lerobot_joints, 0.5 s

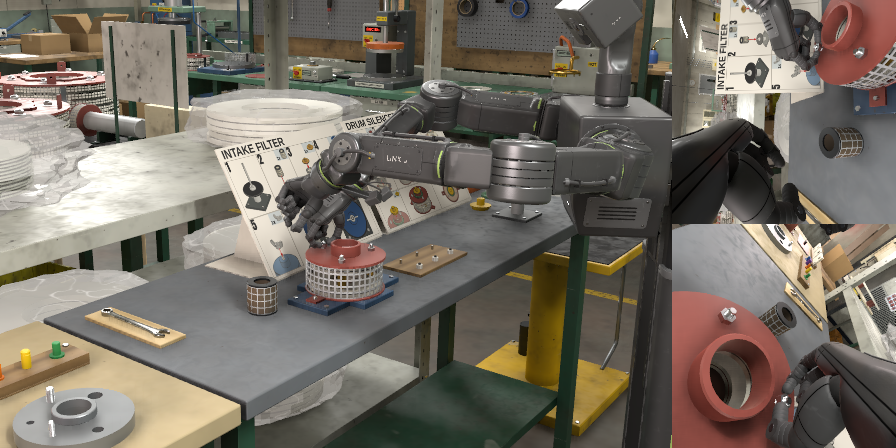R joints 98 11 -109 80 70 -48 38, 601 54 86, 11 -15 -98, 76 65 -2, 3, tips 14 28 90, 15 52 91, 5 36 57, -8 34 51, -18 33 47. L joints 105 57 -104 93 88 -39 -37, 638 259 182, 52 24 -82, -42 91 0, 11, tips 15 -23 90, 15 -56 92, 6 -37 62, -8 -34 56, -18 -33 50. Torso joints 644. Base. Camera 388 1690 614, 11 -95 -28, -99 -12 1
{"right_j1.pos": 98.0, "right_j2.pos": 10.9, "right_j3.pos": -108.9, "right_j4.pos": 80.1, "right_j5.pos": 69.7, "right_j6.pos": -48.3, "right_j7.pos": 37.8, "right_grip.pos": 4, "right_thumb_x.pos": 14.2, "right_thumb_y.pos": 28.1, "right_thumb_z.pos": 89.6, "right_index_x.pos": 15.0, "right_index_y.pos": 51.9, "right_index_z.pos": 91.1, "right_middle_x.pos": 5.3, "right_middle_y.pos": 36.2, "right_middle_z.pos": 57.2, "right_ring_x.pos": -7.9, "right_ring_y.pos": 33.5, "right_ring_z.pos": 51.3, "right_little_x.pos": -17.9, "right_little_y.pos": 33.1, "right_little_z.pos": 46.7, "left_j1.pos": 104.6, "left_j2.pos": 56.7, "left_j3.pos": -104.5, "left_j4.pos": 93.3, "left_j5.pos": 88.0, "left_j6.pos": -38.7, "left_j7.pos": -36.8, "left_grip.pos": 13, "left_thumb_x.pos": 14.6, "left_thumb_y.pos": -23.3, "left_thumb_z.pos": 90.2, "left_index_x.pos": 14.8, "left_index_y.pos": -56.1, "left_index_z.pos": 91.5, "left_middle_x.pos": 5.5, "left_middle_y.pos": -36.9, "left_middle_z.pos": 61.9, "left_ring_x.pos": -8.4, "left_ring_y.pos": -33.7, "left_ring_z.pos": 55.5, "left_little_x.pos": -18.1, "left_little_y.pos": -32.9, "left_little_z.pos": 49.8, "t1.pos": 643.5, "forward.pos": 0.0, "left.pos": 0.0, "turn_left.pos": 0.0}

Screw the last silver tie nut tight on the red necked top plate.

{"right_j1.pos": 87.0, "right_j2.pos": 13.6, "right_j3.pos": -92.7, "right_j4.pos": 65.7, "right_j5.pos": 105.2, "right_j6.pos": -49.9, "right_j7.pos": -44.8, "right_grip.pos": 0, "right_thumb_x.pos": 15.5, "right_thumb_y.pos": 37.7, "right_thumb_z.pos": 84.8, "right_index_x.pos": 16.0, "right_index_y.pos": 43.5, "right_index_z.pos": 86.2, "right_middle_x.pos": 5.3, "right_middle_y.pos": 37.0, "right_middle_z.pos": 59.5, "right_ring_x.pos": -7.9, "right_ring_y.pos": 34.4, "right_ring_z.pos": 53.4, "right_little_x.pos": -18.0, "right_little_y.pos": 33.0, "right_little_z.pos": 48.5, "left_j1.pos": 104.6, "left_j2.pos": 56.8, "left_j3.pos": -104.5, "left_j4.pos": 93.4, "left_j5.pos": 88.0, "left_j6.pos": -38.7, "left_j7.pos": -36.8, "left_grip.pos": 13, "left_thumb_x.pos": 14.6, "left_thumb_y.pos": -23.4, "left_thumb_z.pos": 90.2, "left_index_x.pos": 14.0, "left_index_y.pos": -56.7, "left_index_z.pos": 91.5, "left_middle_x.pos": 5.5, "left_middle_y.pos": -36.9, "left_middle_z.pos": 62.0, "left_ring_x.pos": -8.5, "left_ring_y.pos": -33.7, "left_ring_z.pos": 55.0, "left_little_x.pos": -17.9, "left_little_y.pos": -32.9, "left_little_z.pos": 49.8, "t1.pos": 643.6, "forward.pos": 0.0, "left.pos": 0.0, "turn_left.pos": 0.0}
